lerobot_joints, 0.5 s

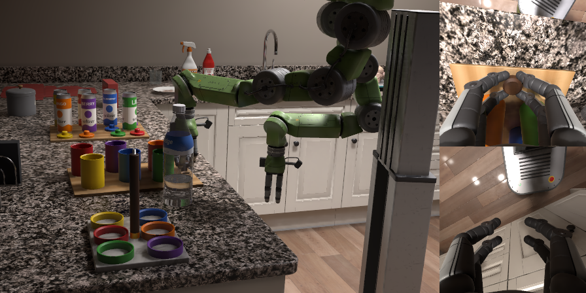R joints 1 -32 2 118 146 107 62, 246 -200 809, 0 0 -100, 12 99 0, 40, tips 18 -28 147, 18 28 146, -18 28 146, -18 -28 146. L joints -32 23 47 21 36 -111 2, 544 -87 950, 0 0 -100, -40 91 0, 10, tips 19 12 146, 18 -13 146, -18 -14 146, -18 13 146. Torso joints 825. Base. Camera 388 1614 1471, 3 -96 -26, -100 -3 3
{"right_j1.pos": 0.5, "right_j2.pos": -31.9, "right_j3.pos": 2.1, "right_j4.pos": 118.4, "right_j5.pos": 145.7, "right_j6.pos": 107.2, "right_j7.pos": 62.4, "right_grip.pos": 31, "right_thumb_x.pos": 18.4, "right_thumb_y.pos": -27.6, "right_thumb_z.pos": 146.6, "right_index_x.pos": 18.4, "right_index_y.pos": 28.1, "right_index_z.pos": 146.2, "right_middle_x.pos": -18.4, "right_middle_y.pos": 28.1, "right_middle_z.pos": 146.2, "right_ring_x.pos": -18.4, "right_ring_y.pos": -28.1, "right_ring_z.pos": 146.2, "left_j1.pos": -31.6, "left_j2.pos": 23.5, "left_j3.pos": 46.6, "left_j4.pos": 20.9, "left_j5.pos": 35.8, "left_j6.pos": -111.0, "left_j7.pos": 1.5, "left_grip.pos": 8, "left_thumb_x.pos": 18.6, "left_thumb_y.pos": 12.4, "left_thumb_z.pos": 146.4, "left_index_x.pos": 18.4, "left_index_y.pos": -13.3, "left_index_z.pos": 146.2, "left_middle_x.pos": -18.4, "left_middle_y.pos": -13.7, "left_middle_z.pos": 146.2, "left_ring_x.pos": -18.4, "left_ring_y.pos": 12.9, "left_ring_z.pos": 146.2, "t1.pos": 824.7, "forward.pos": 0.0, "left.pos": 0.0, "turn_left.pos": 0.0}

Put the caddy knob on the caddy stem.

{"right_j1.pos": 0.5, "right_j2.pos": -31.6, "right_j3.pos": 1.8, "right_j4.pos": 118.1, "right_j5.pos": 145.9, "right_j6.pos": 106.7, "right_j7.pos": 62.6, "right_grip.pos": 32, "right_thumb_x.pos": 18.4, "right_thumb_y.pos": -27.8, "right_thumb_z.pos": 146.7, "right_index_x.pos": 18.4, "right_index_y.pos": 28.4, "right_index_z.pos": 146.3, "right_middle_x.pos": -18.4, "right_middle_y.pos": 28.4, "right_middle_z.pos": 146.3, "right_ring_x.pos": -18.4, "right_ring_y.pos": -28.4, "right_ring_z.pos": 146.3, "left_j1.pos": -31.1, "left_j2.pos": 26.2, "left_j3.pos": 61.3, "left_j4.pos": 15.7, "left_j5.pos": 48.0, "left_j6.pos": -130.7, "left_j7.pos": 18.4, "left_grip.pos": 9, "left_thumb_x.pos": 18.5, "left_thumb_y.pos": 13.3, "left_thumb_z.pos": 146.4, "left_index_x.pos": 18.4, "left_index_y.pos": -13.9, "left_index_z.pos": 146.7, "left_middle_x.pos": -18.4, "left_middle_y.pos": -14.7, "left_middle_z.pos": 146.2, "left_ring_x.pos": -18.4, "left_ring_y.pos": 13.9, "left_ring_z.pos": 146.2, "t1.pos": 827.0, "forward.pos": 0.0, "left.pos": 0.0, "turn_left.pos": 0.0}
